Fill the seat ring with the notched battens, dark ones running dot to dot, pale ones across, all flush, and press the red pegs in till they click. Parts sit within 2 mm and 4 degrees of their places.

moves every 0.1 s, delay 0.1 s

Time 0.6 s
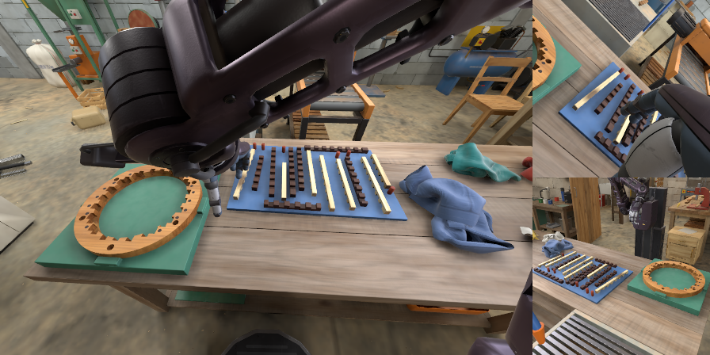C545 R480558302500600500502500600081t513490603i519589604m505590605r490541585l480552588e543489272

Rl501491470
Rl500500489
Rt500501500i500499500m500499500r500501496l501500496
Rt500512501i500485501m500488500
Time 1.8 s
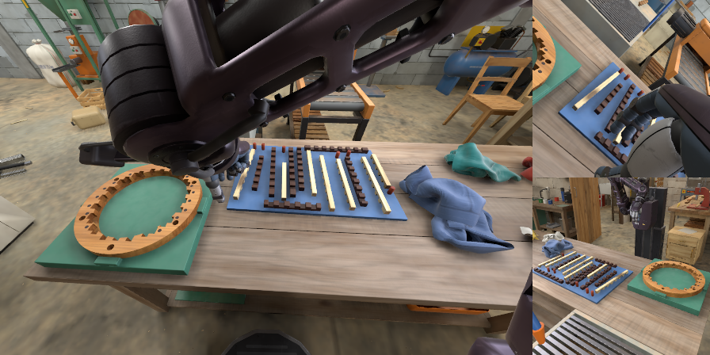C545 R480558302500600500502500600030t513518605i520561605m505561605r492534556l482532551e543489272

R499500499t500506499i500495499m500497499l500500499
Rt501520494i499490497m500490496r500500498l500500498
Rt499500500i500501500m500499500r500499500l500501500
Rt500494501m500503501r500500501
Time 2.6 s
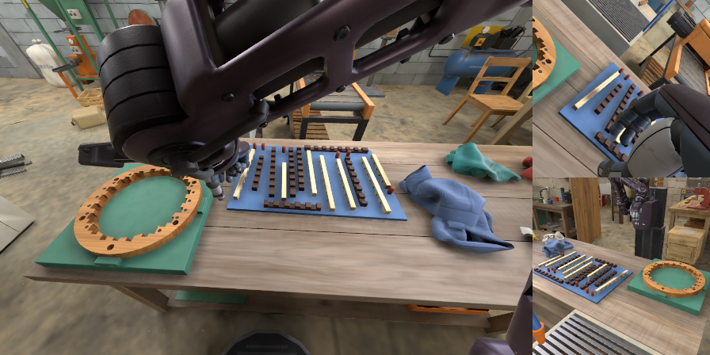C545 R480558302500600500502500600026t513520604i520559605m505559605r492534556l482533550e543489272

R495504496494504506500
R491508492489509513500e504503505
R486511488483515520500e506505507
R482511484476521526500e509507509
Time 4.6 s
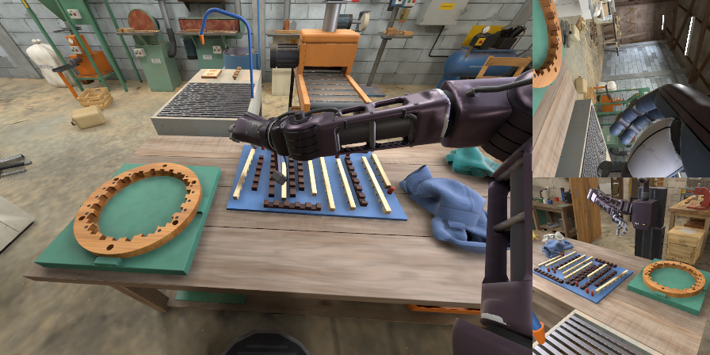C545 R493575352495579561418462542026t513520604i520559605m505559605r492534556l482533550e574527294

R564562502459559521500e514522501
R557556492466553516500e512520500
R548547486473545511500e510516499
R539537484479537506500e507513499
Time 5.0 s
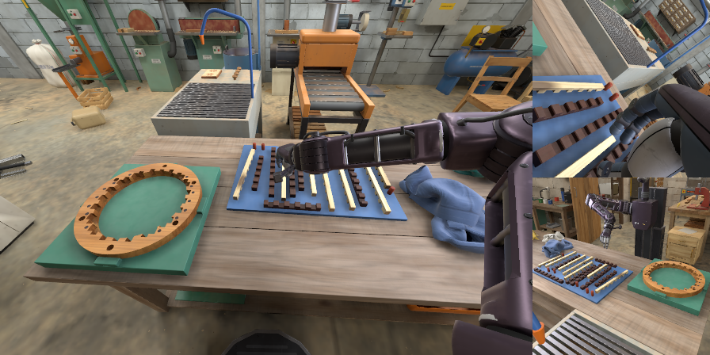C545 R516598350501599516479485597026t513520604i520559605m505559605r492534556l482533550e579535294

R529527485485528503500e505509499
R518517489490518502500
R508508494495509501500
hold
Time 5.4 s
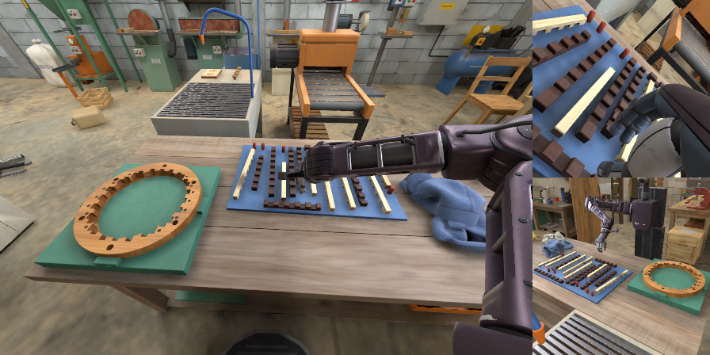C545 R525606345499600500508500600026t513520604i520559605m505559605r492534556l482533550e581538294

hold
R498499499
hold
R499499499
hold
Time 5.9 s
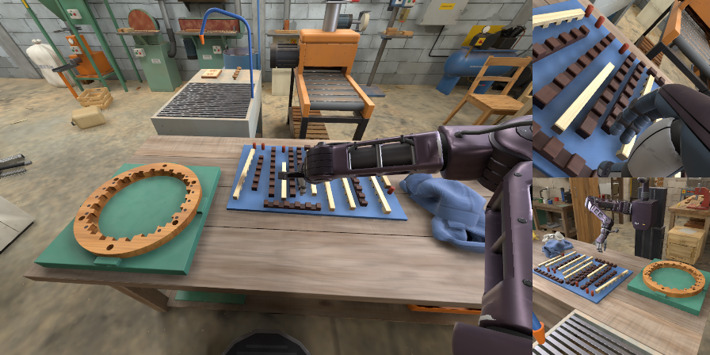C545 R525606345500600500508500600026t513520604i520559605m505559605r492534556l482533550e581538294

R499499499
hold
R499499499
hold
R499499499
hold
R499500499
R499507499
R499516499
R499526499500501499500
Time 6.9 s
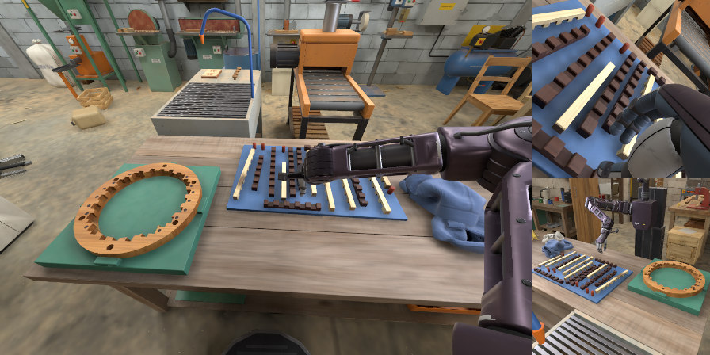C545 R525609345500600500508500600026t513520604i520559605m505559605r492534556l482533550e581540295

R499531500
R499529499
R499522499e497512504
R499512499e498504502
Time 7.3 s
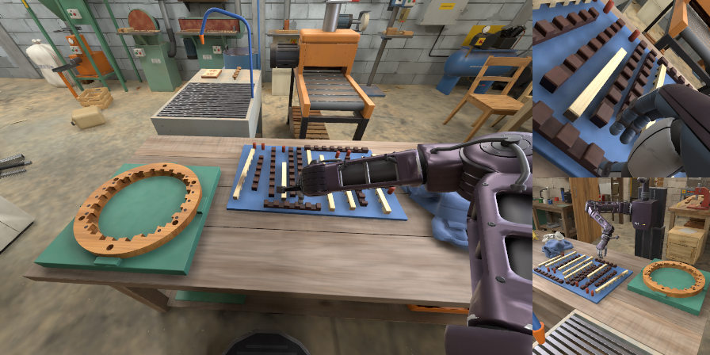C545 R525620344500600500509500600026t513520604i520559605m505559605r492534556l482533550e579546297

hold
hold
hold
hold
R500507502
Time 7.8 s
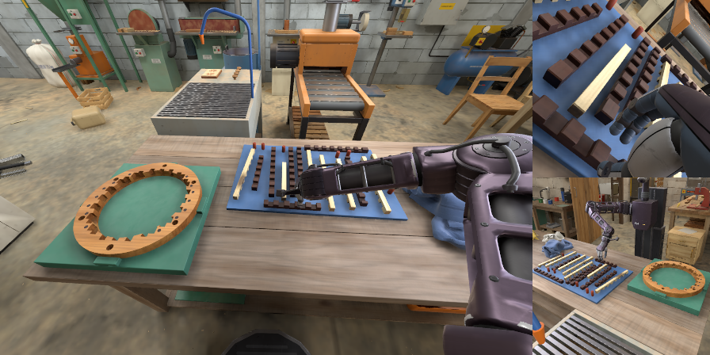C545 R525621345500600500509500600026t513520604i520559605m505559605r492534556l482533550e579546297

R500515504501499500500
R499518503
R499516501
R499511500
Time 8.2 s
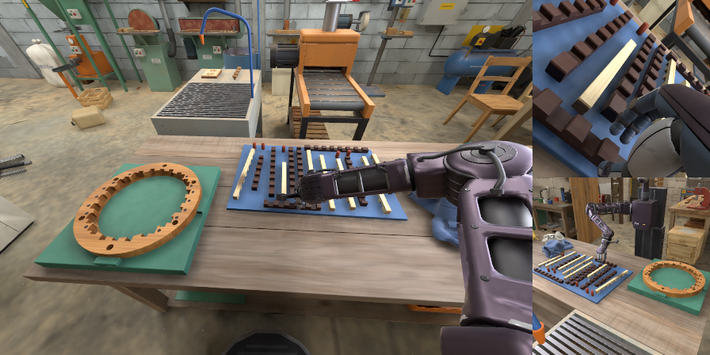C545 R525627346500600500508500600026t513520604i520559605m505559605r492534556l482533550e578551298

R499507499t500505500i500495500m500496500
R499503499
R499502499t500505500i500495500m500496500
Rt500504500i500495500m500496500
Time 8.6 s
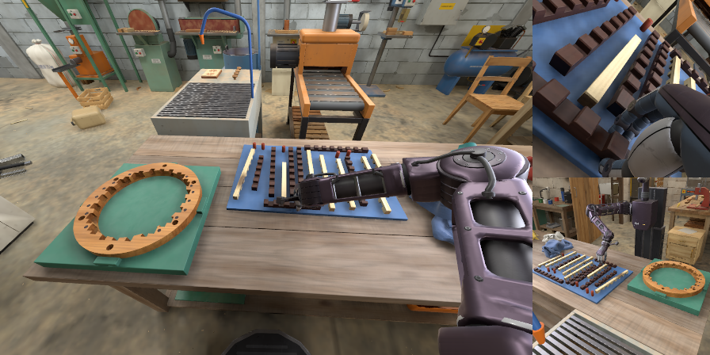C545 R525629346500600501508499600019t513523604i520554605m505555605r492534556l482533550e578552298

Rt500499500i500497500m500496500
Rt500501500i500499500m500499500
Rt500506499i499498499m500499499r500500499l500500499
Rt501511497i499496498m500497498r500500497l501500498
Rt501511497i499495498
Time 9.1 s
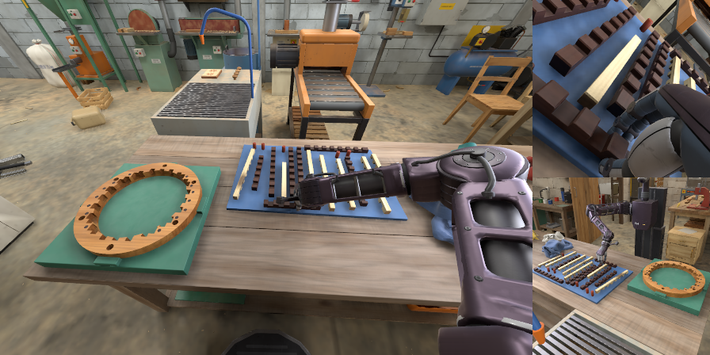C545 R525629346500600501508499600017t513523605i520553605m505553605r492534555l482533549e578552299

Rt501511497m500496499r500500497l501500498
Rl501500498
R500499500r500500498
R500496500r500500498l500500498
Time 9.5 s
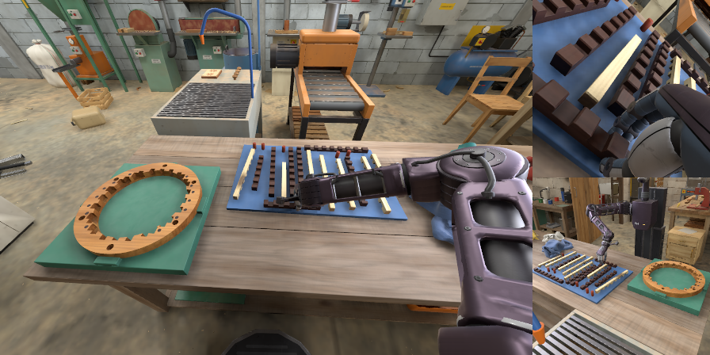C545 R525629346500600500508500600016t513524604i520552605m505553605r492534552l483533547e578552299

R500491500
R499485499r500500498l500500498
R499477499500500500500e503484497
R499470499e503479496
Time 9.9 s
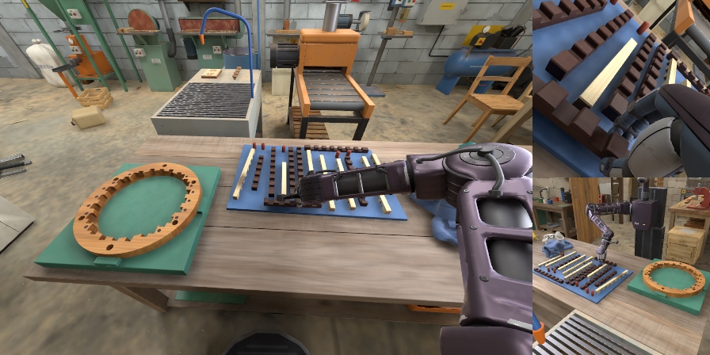C545 R525624346500600500508500600016t513524604i520553605m505553605r492533550l482533545e579549298

R499467500r500501498l500501499e503477495
R499468499
R499474499
R499482499
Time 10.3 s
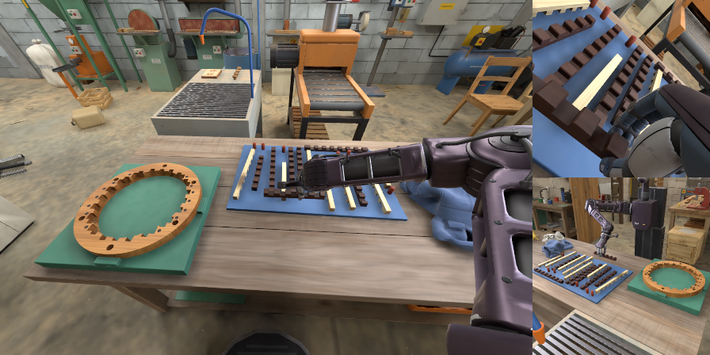C545 R525612346500600500508500600016t513524604i520553605m505553605r492534548l482534544e580541296

hold
R499497500
Rr500501499l500501499
R499499499
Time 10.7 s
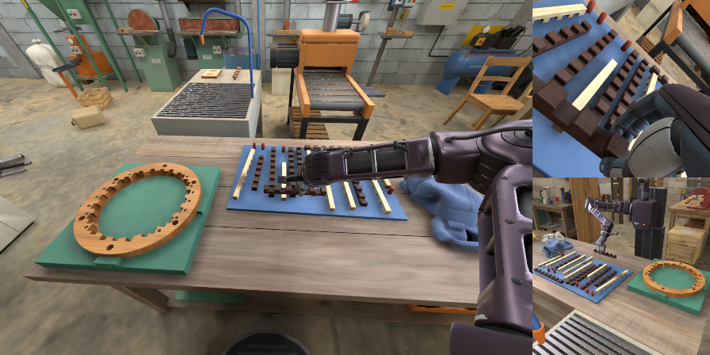C545 R525610346500600500508500600016t513524604i520553605m505553605r492535547l482535543e580540295

hold
B501504502
Rr499501500 B505514508
B509529516
B513543523
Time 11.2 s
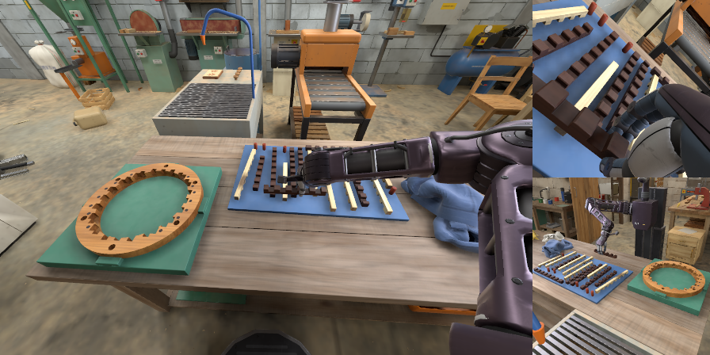C545 R524610346500600501508499600016t513524604i520553605m505553605r492535547l482535543e576540298

B516552527
B517555528
B515550526
B512541522
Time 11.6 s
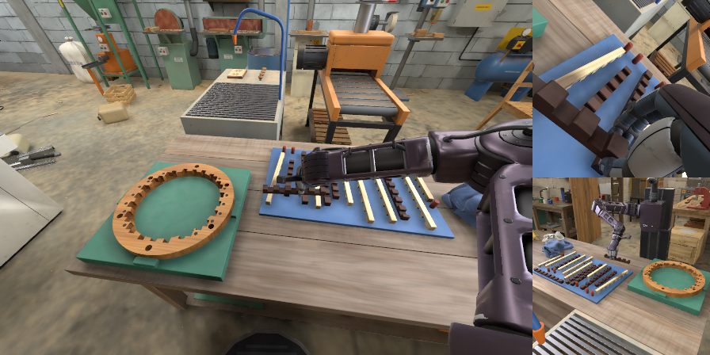C545 R525610346500600500508500600016t513524604i520553605m505553605r491536547l482535543e578540296

B508527515
B504513507
B505509506
B510519511
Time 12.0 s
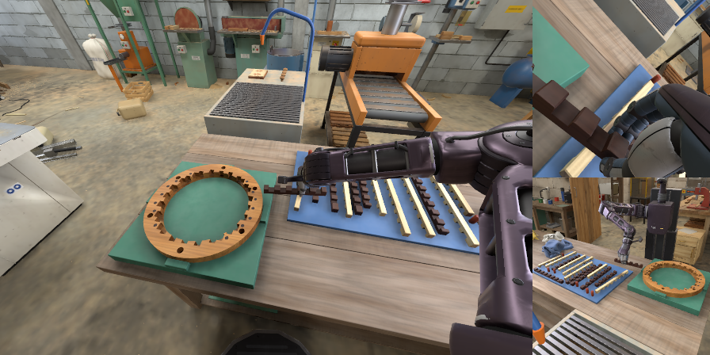C545 R526610346501600500508500600016t513524604i520553605m505553605r491536547l482535543e581540295

B517534520
B521546526
B524551529
B523551528
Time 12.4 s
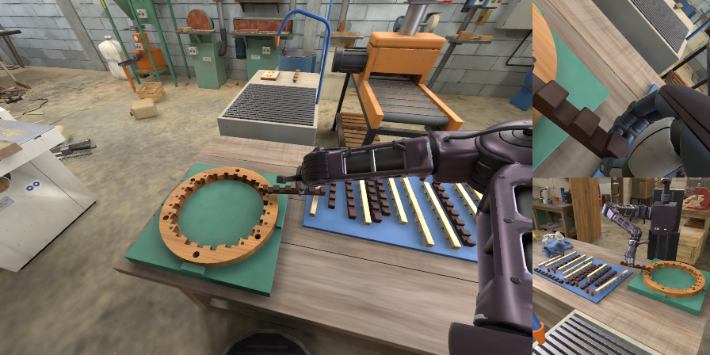C545 R524610346500600500508500600016t513524604i520553605m505553605r491536547l482535543e576540298

B520544525
R502499498 B515533519
B509518511
hold
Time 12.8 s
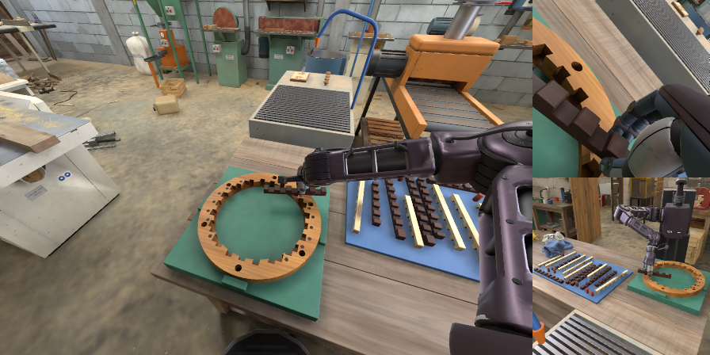C545 R526610345501600500508500600016t513524604i520553605m505553605r491536547l482535543e581540295

hold
hold
Ri500496499m499495498
hold
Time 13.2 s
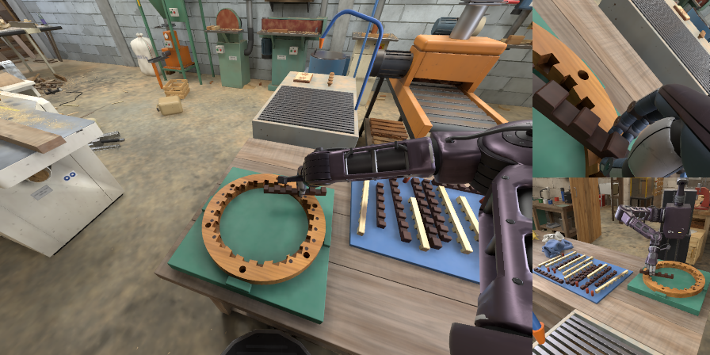C545 R525610346500600500508500600016t513524604i520553605m505553605r491536547l482535543e580540295

hold
hold
hold
R497498497500496500500
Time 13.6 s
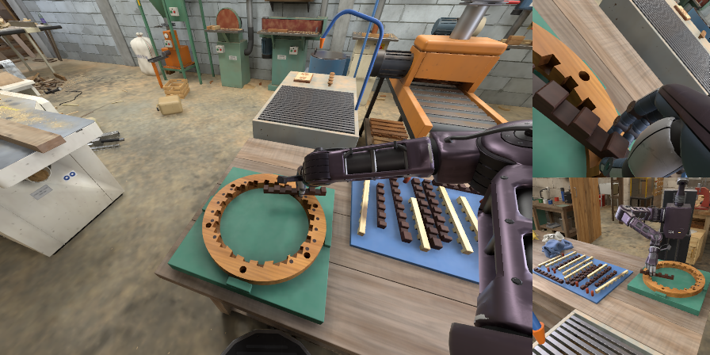C545 R525610346500600500508500600016t513524604i520553605m505553605r491536547l482535543e580540295

R494496495500491500500
R492496492500485500500
R490497489500481500500
R487499487500475500500
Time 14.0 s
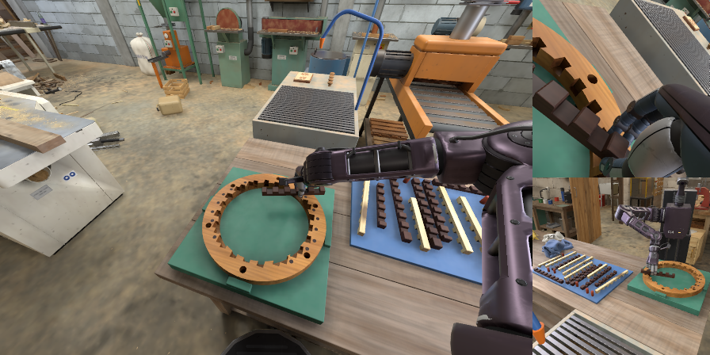C545 R523609344500600500494500600016t513524604i520553605m505553605r491536547l482535543e582540294

R485500485500471501500e508497493
R484500484500470501500e506495494
R484500484500470501500e503495496
R484501484500470500500e500493498
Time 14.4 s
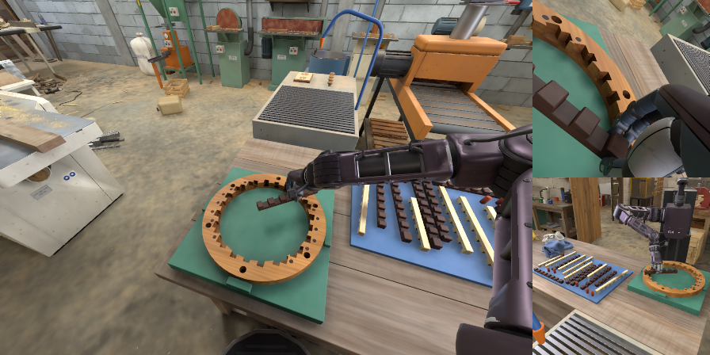C545 R517609338499600500458500591016t513524604i520553605m505553605r491536547l482535543e585539292

R485501485500469500500e500496499
R485501484499469500500e500500500
R485500484499470500500e501507501
R484500484500470500500e498507503
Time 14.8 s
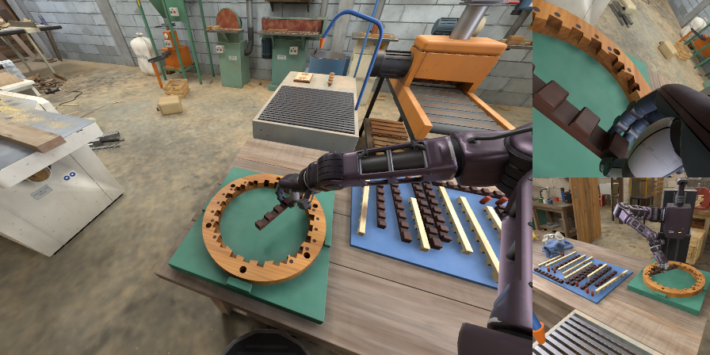C545 R512610333499600499425500566016t513524604i520553605m505553605r491536547l482535543e584538292

R484500485500469501500
R484501485500469501500
R484501484500469500500
R484501484500469500500
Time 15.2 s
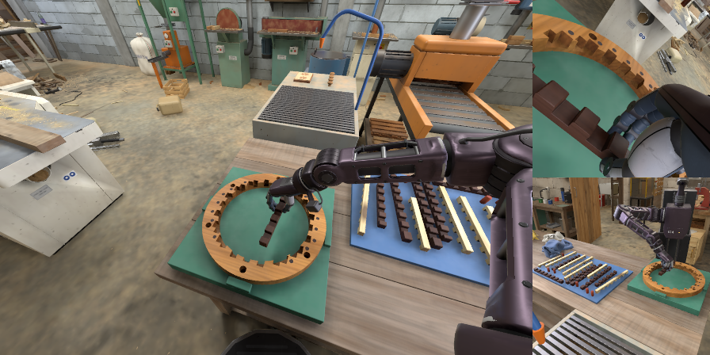C545 R506610327499600499405500530016t513524604i520553605m505553605r491536547l482535543e583543294

R484501484499469500500
R484501484499469500500
R484501484500469500500e483513512
R484501484500470500500
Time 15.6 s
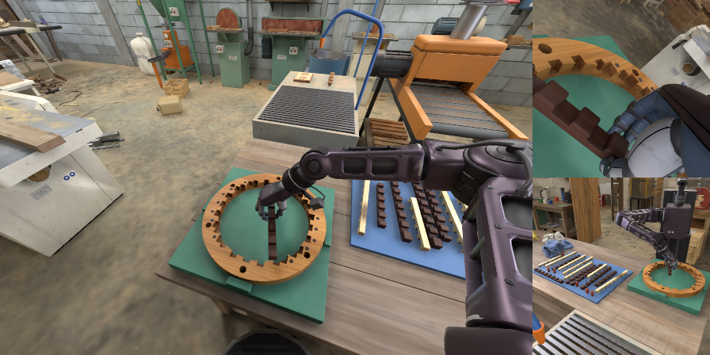C545 R500611321500600497401500489016t513524604i520553605m505553605r491536547l482535543e578550298

R484501484500469500500
R484501484500469499500
R484501485500470499500
R484502484500470500500e473506512
